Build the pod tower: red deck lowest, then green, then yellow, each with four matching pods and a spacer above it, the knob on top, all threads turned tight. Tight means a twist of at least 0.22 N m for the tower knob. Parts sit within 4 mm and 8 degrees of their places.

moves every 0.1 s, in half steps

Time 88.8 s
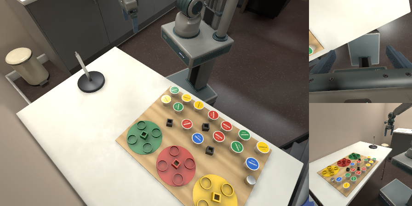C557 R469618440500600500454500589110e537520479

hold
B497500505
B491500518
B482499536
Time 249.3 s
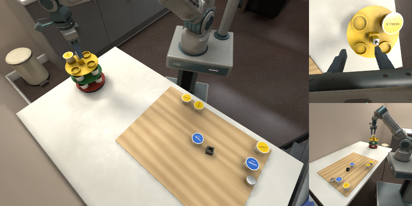C557 R413627403498600498444501583060e498552397

R603516450498498501500e590452477
R601516448498498501500e590456482
R601516448498498501500e588460491
R603516450498498501500e585462496
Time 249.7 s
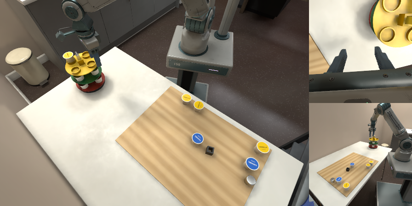C557 R433630392497600496443501582060e516543393

R601516451498498501500e584466502
R603516450498498501500e582468506
R603516450498498501500e578472511
R601516451498498501500e575476513
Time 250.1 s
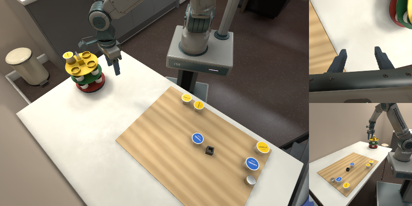C557 R454633382495600495442501581060e533536394

R601516451500498503500
R600516449500498503500
R601516448498496501500
R600516449
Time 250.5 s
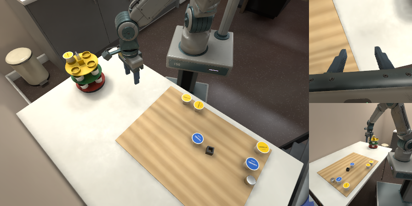C557 R475637372494600494440501580060e547532398

R601516451498498501500e564492514
R603516450498498501500
R603516450498498501500
R600516449498498501500
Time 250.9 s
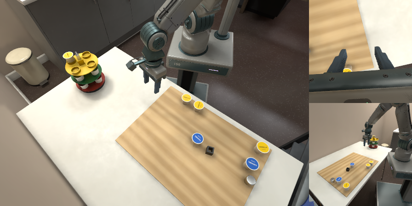C557 R495640362493600494439501579060e560531401

R601516451498498501500e560504510
R603516450497498502500e562508506
R603516450497498502500e561512504
R600516449
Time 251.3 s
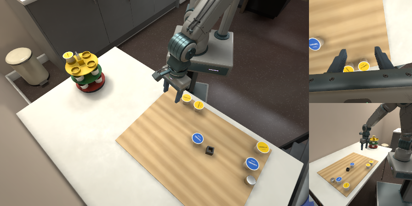C557 R516644351491599492438501578060e572532403

R600516449498498501500
R603518450498496501500
R603516450
R603516450498498501500e563530497
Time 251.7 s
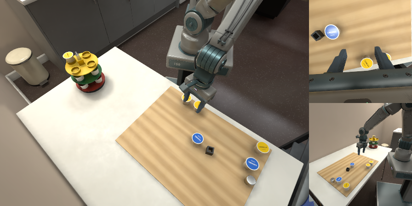C557 R536647341490599491437500577060e584536403

R600516449497498502500e566534498
R603516450
R603516450497498502500
R600516449
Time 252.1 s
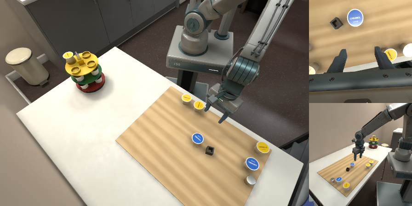C557 R557650331488599490436500577060e597543402

R600516449498496501500
R600516449498496501500e552546493
R601516451e554550495
R603518450497498502500
